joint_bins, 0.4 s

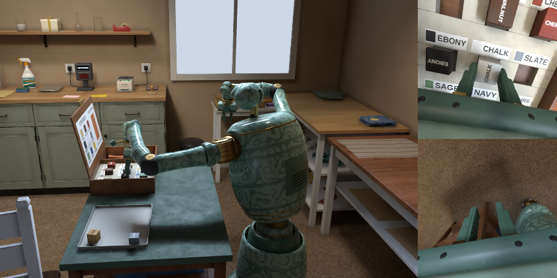R joints 144 44 -115 95 -111 111 -111, 584 -282 169, 9 -14 -99, -87 -50 -1, 30. L joints 90 64 -57 92 120 -131 121, 578 451 75, 11 14 -98, 78 -63 0, 35. Torso joints 144. Base. Camera -907 1364 834, 67 -67 -33, -70 -71 1

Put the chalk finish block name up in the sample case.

128 128 128 128 128 128 128 69 126 128 128 127 125 131 126 60 128 128 128 128
